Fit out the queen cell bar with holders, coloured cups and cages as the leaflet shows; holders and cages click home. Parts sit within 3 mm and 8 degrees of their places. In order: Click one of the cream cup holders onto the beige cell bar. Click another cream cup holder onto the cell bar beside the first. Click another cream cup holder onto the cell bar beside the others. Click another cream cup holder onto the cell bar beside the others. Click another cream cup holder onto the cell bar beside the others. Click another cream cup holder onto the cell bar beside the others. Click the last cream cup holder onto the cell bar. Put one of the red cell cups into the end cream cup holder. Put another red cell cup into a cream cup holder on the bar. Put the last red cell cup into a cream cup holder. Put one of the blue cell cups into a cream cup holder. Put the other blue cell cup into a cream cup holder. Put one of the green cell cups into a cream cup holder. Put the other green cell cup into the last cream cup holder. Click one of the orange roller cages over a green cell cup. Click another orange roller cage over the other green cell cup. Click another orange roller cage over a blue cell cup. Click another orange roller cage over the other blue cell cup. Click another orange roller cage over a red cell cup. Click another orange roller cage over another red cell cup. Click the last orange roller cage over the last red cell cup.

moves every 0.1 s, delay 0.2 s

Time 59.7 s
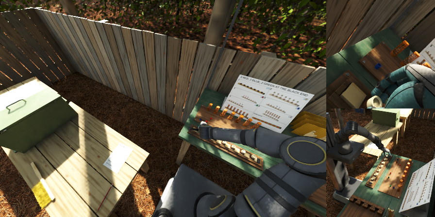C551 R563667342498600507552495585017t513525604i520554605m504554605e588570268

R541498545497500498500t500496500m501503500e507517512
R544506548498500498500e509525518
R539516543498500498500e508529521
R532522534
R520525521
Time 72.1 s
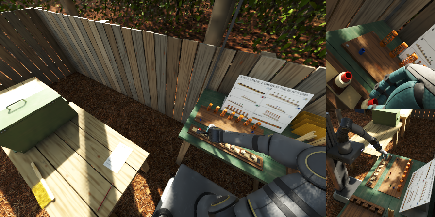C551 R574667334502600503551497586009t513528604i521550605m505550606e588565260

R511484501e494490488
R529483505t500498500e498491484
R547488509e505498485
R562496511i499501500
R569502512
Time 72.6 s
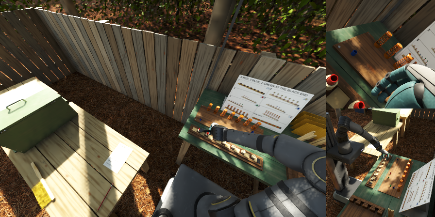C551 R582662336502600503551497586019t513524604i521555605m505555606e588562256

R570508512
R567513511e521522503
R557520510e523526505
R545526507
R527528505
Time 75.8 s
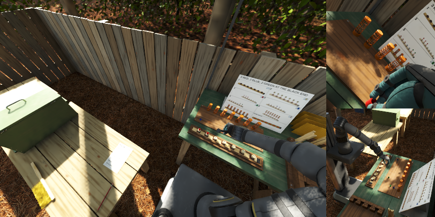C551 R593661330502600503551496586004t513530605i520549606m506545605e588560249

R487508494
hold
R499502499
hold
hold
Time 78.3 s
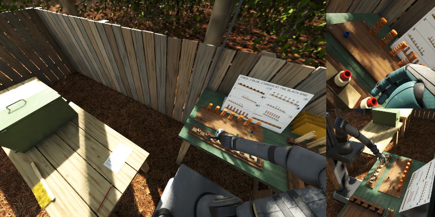C551 R587667327502600503551497586018t513524605i520555606m505554605e591563250

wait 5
R500495501
R499487502
R496483512
R491485527e492499515
R486491544e501511529
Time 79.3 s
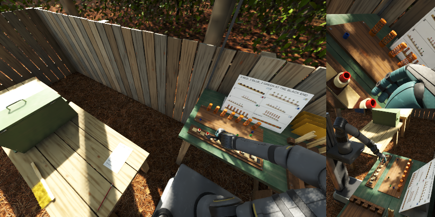C551 R586664328502600503551497586020t513523605i520556606m505555605e588561250

R482497553e505520538
R481502557e504525543
R480505557e502529545
R481509556e499532545
R482513554e496534544
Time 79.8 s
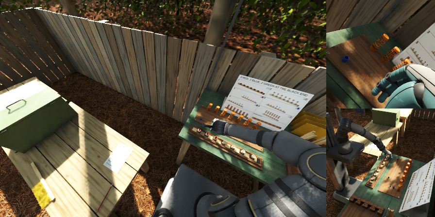C551 R579662349501600503551497586020t513523605i520556606m505555605e589568265

R485519547e493534540
R488524535e493532533
R493526522
R497524511
R500517504
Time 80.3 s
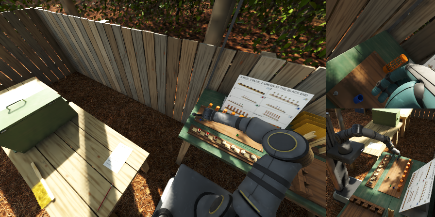C551 R572671367502600502551497586020t513523605i520556606m505555605e587582281

hold
hold
hold
hold
hold
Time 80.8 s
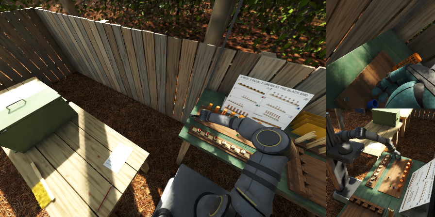C551 R572675368502600503551497586020t513523605i520556606m505555605e586585283

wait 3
Rt500506500i500494500m501496501
hold
Rt500506500i500493500m500495500
Rt500506500i500493500m500494500
Rt500505500i500493500m500494500
Rt500502500i500493499m500494500
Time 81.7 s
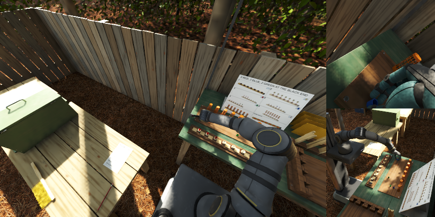C551 R572675368502600503551497586006t513530605i520548606m506549606e586585283

Rt500505498i499497498m500498498
Rt501508497i499498498
R501494498
R502485497t501507498
R507475488t500505498m499497499
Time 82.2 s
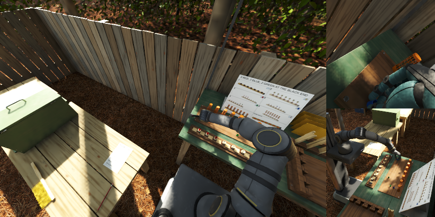C551 R572675368502600503551497586004t513531604i521547606m506549605e586585283

R514470475
R522471460e510465461
R527476449e509464454
R530483443e506466450
R532488441e500468450
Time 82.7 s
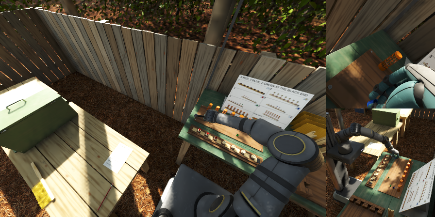C551 R578664357502600504551496586004t513531604i521547605m505548605e589573271

R532493440e496471451
R532496440499501500500e492474453
R530500443e491479457
R528502448e492485462
R522507458
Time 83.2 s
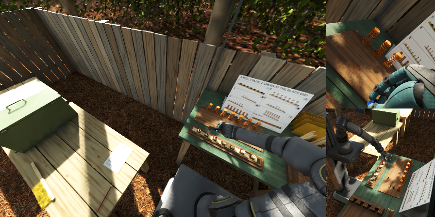C551 R592660332502600504552496585004t513531604i521547605m505548605e588560250

R515510471
R509511484
R505507493
hold
hold
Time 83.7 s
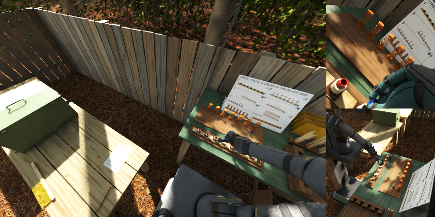C551 R598664320502600503552496585004t513531604i521547605m505548605e589560242

R500500500
hold
hold
hold
R500501500
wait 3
R500501500
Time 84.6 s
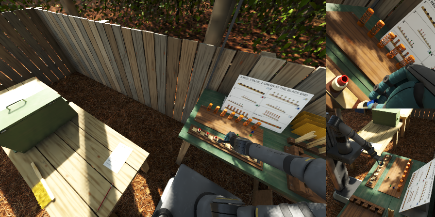C551 R598664320502600503552497585004t513531604i521547605m505548605e589560242

R499503500
R499505500
R500505500i499496499
R500505500
R500504500
hold
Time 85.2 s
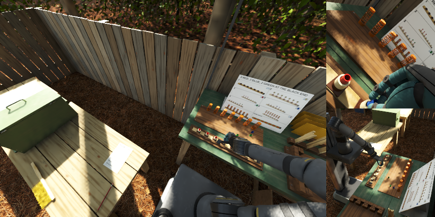C551 R598666320502600503552497585004t513531604i521546606m505548605e591562242

Rt500504499i499497499
hold
hold
R501501500t500502499i499499499m500499499
Rt500501500i501500500m500500501
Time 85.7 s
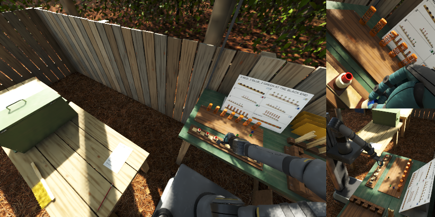C551 R598666320502600503552496585004t512531604i520546606m505548605e592562242

Rt500499500i500501500m500501500
R500501500t500498500i500502500m500502500
Rt500497500i500502500m500502499
Rt500497500i500503500m500503500
Rt500495500i500508500m500505500
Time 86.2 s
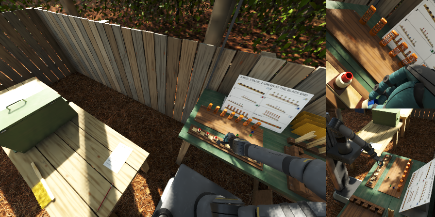C551 R598667320502600503552497585007t512529604i521548605m505550605e592563242

hold
hold
hold
hold
Ri499500500
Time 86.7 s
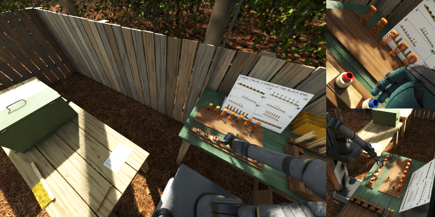C551 R598667320502600503552497585019t512524604i521556606m505555605e592563242

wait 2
R501495500
R502488501500499500500
R509483503500495500500
R520485507500489500500
R534490512500484500500
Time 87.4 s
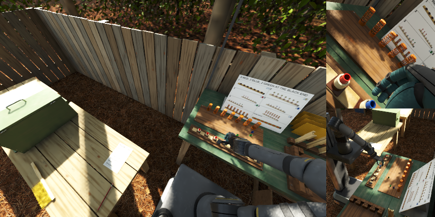C551 R599664320502600503551496586019t512524604i520556605m505555605e589560242

R548495517500482501500
R557497520500482500500
R561497522501483500500
R562499522501484499500
R562502521500485500500
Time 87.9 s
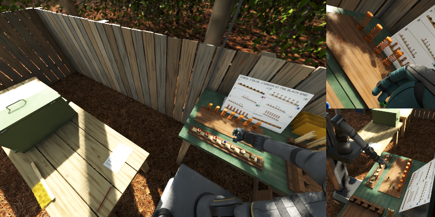C551 R618661327501600503528497596019t512524604i520556605m505555605e587560250

R563505521500485500500
R562508521500485499500
R560511520500484499500
R555514519500484499500
R548517516501484499500
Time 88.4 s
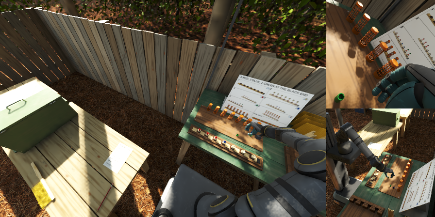C551 R644663336500600503504497600019t512524604i520556605m505555605e597576263

R537521512501486499500
R525523507501489499500
R513522504
R505518502
R502510501
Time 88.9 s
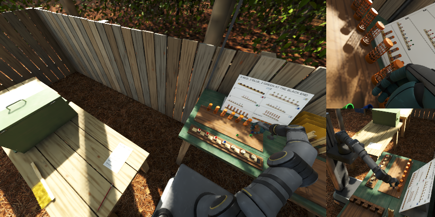C551 R659673341499600503485497599019t512524604i520556605m505555605e604606270

hold
R501500500
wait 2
Rt500504500i500495500m501496500
Rm501495500
Ri500494500m500495500
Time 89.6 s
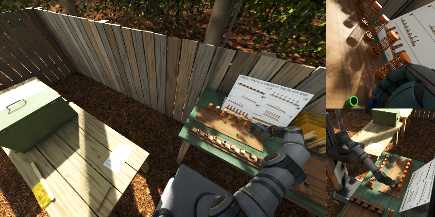C551 R659675341500600504485496599018t512524604i520555606m505555605e605608271

Rt500504500i500494500m500495500
Ri500494500m500495500
Rt500504500i500494500m500495500
Rt501500500i500494500m500499500
Rt501504499i500498499m500498499
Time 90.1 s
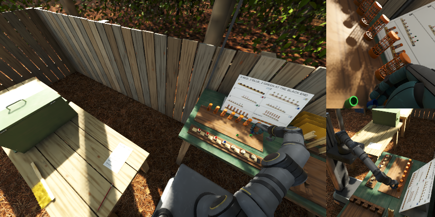C551 R659675341500600504485496599006t512529604i520547606m506548606e605608271

R499497500t501506498i499498498
R498489499500501500500t501507498i499498498m500497498
R495480497500504500500m499497499
R487474492500509500500t500506499i500496499
R477474487500514500500
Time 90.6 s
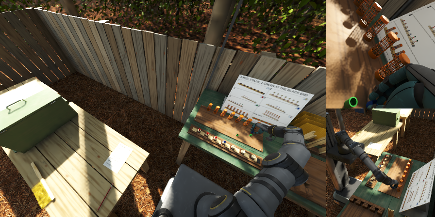C551 R659673341500600504485496599004t513529604i520546605m506547605e604603270

R464476479500518501500t500506498i499496499m500497499
R454480473500519501500e471426474
R446485468499519501500
R443489466499518501500
R442493466499517501500
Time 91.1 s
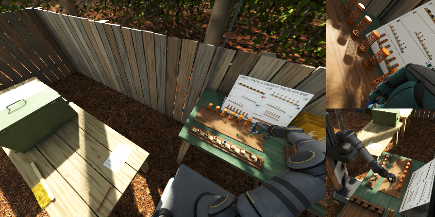C551 R646663334501600505508495600004t512530604i520546606m505547606e596573260

R443497466499517501500
R445501467499517501500
R447504468499518501500e500492447
R456504473499517501500e508502450
R467504480500515501500
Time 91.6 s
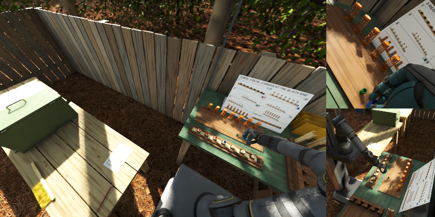C551 R623661320502600504534496594004t512530604i520546606m505547606e588559242

R479506488500511500500
R488509493500507500500
R494508497500504500500
hold
hold
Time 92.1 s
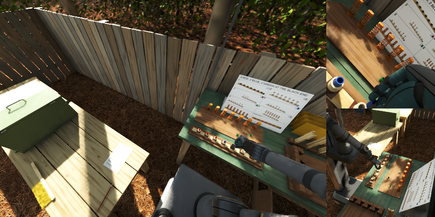C551 R610664312502600503551496586004t512530604i520546606m505547606e592563232

hold
R500502501
R500504501
R500505501
R500505500
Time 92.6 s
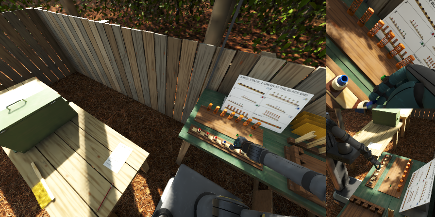C551 R610665313502600503552496585004t512530604i520546606m505547606e594564232

R500504500
R500504500
hold
hold
hold
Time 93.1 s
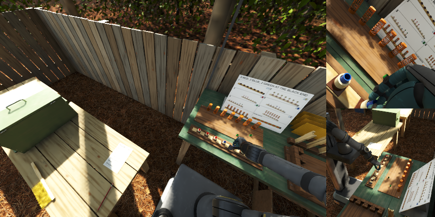C551 R610667313502600503552496585004t512530604i520546606m505547606e595566231

hold
Rt500503499i500498499m500498499
R500501500t500499500i500499500m500499500
Ri500501500m500501500
Rt500499500i500502500m500502500
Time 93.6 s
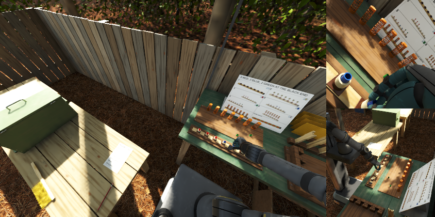C551 R610667313502600503552496585005t512529604i521546606m505547606e596566231

Rt500498500i500503500m500503500
Rt500497500i500503500m500503500
Rt500494500i499509500m500508500
Rt500496500
Ri500505499m500504499
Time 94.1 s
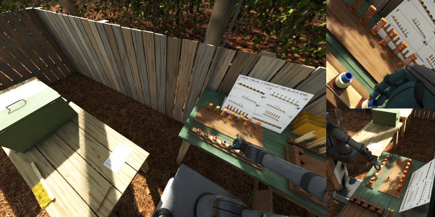C551 R610667312502600503552496585016t512524604i520552606m505553606e596566231

hold
hold
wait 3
R502495502
R504485504
R512480514e483483514
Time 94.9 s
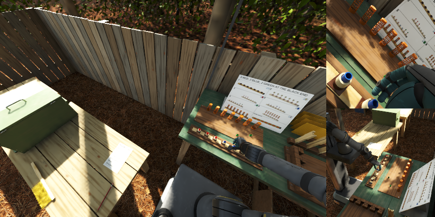C551 R610667313502600503552496585020t512523604i520555605m505555605e595566232

R525483529e490490528
R536494543e503504539
R543505551e514518545
R540517548e522529541
R533527538500500500500e525536532
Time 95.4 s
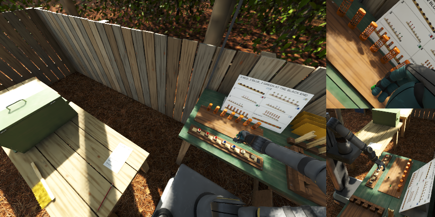C551 R621662325502600503552497585020t512523604i520555605m505555605e593564243

R522532524
R512531512
R505523505
hold
hold
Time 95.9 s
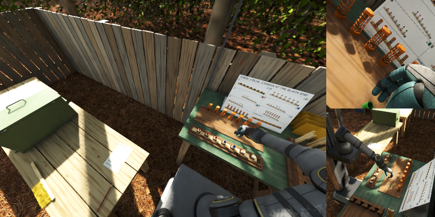C551 R629674336501600503552497586020t512523604i520555605m505555605e602576253

hold
hold
Rt501505500i500497500m500496500
hold
Rm500496500
R500500500t500504500i500497500m500496500
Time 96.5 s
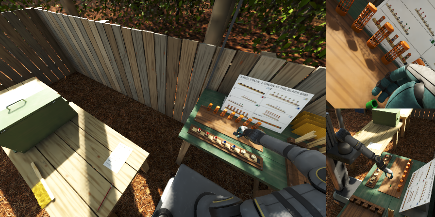C551 R630675336502600503552497585016t513525604i520554605m505554605e602578253

Rt500503500m500496500
Rt500503500i500497500m500496500
Rt500504500i500497500m500495500
Rt500499500i500497501m500501500
Ri500496501m500501500
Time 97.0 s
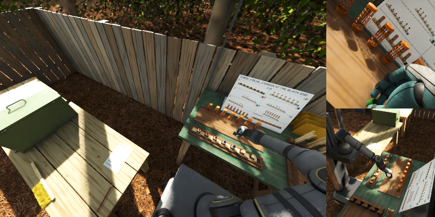C551 R630675336502600503552497585007t513529605i520550605m505548605e602578253

Rt500504499i499500500m500498499
Rt500507498i499500499m500496499
Rt500506499i499501499m500497499
R500495499i500499499m500497499
R500485498i500498499
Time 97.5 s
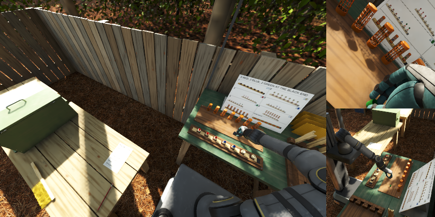C551 R630675336502600503552497585006t513530604i520550606m505548605e602578253

R497474489
R494467475e479466481
R490469458e476463469
R487476446e476467460
R485486442t500505498i499498499e479475456
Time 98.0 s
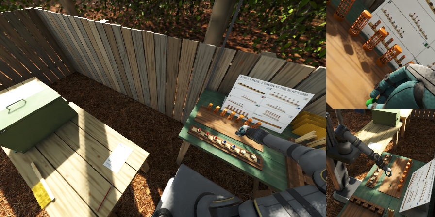C551 R628666331502600503552496585005t513530605i520550605m506547605e596567247

R485494445i499497499e484484455
R488502454
R492508467
R495510481
R498507492
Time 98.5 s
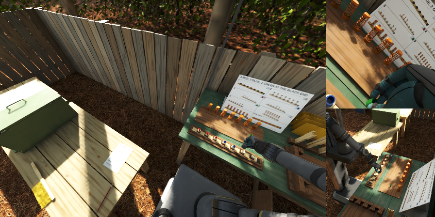C551 R623662307502600503552496585005t513531604i520549605m506547605e591562230

hold
Rt500504499i500498499
hold
hold
R500502499i499498500
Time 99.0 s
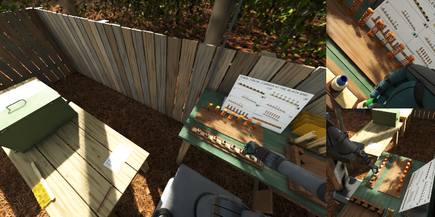C551 R622664305502600503552497585005t513530604i520549605m506547605e592563227

R500504498
R500505498
R500505499
R500504500
R500504500
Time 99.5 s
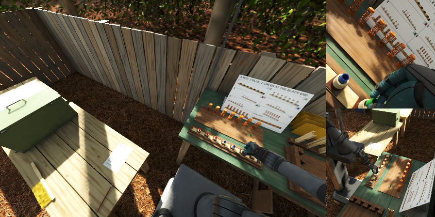C551 R622665305502600503552497585005t513530604i520550605m506547605e593565226

hold
hold
R500501500
Ri500497499
hold
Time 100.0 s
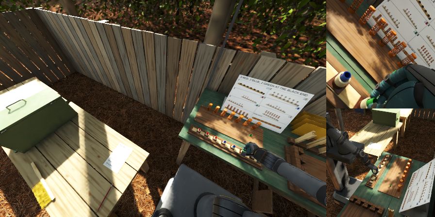C551 R622666305502600503552497585005t513531604i520550605m506547605e594566225

Ri500498499
R500501500t500501500i500499500m500499500
R500502500t500499500i499501500m500501500
Rt500498500i499502500m500502500
Rt500498500i499502500m500502500
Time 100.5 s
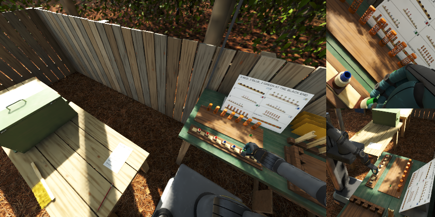C551 R622666305502600503552497585006t513530604i520550605m506548606e594566225

Rt500497500i500503500m500503500
R501498501t500495500i500505500m500507500
R503491503t500495500i500504500
R507484507i500502500
R518484518
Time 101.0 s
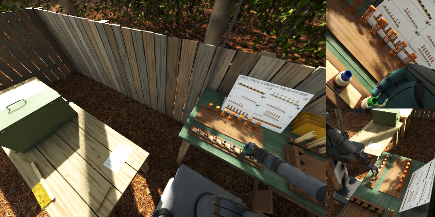C551 R622666305502600503552497585017t513525604i519556605m506554605e594565226

R528490528
R536496536t500499500
R538499538
R538499539
R541503541
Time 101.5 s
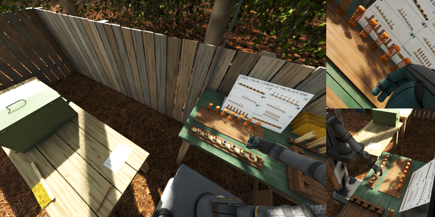C551 R633663315501600503552497585020t513523604i519556605m506556605e589561247

R544510543
R541520540
R534527533
R521529521
R511527510
